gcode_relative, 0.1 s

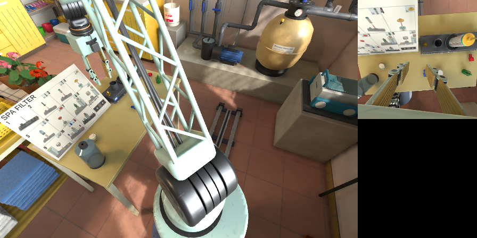R 679 -378 1055, 2 -2 -100, -21 -98 2, 58. Base. Camera 10 141 1623, 25 -57 -78, -92 -40 0

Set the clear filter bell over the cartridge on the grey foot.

G91 G1 X-10.3 Y26.1 Z-2.1 A-0.2 B0.1 C0.8 S58.3
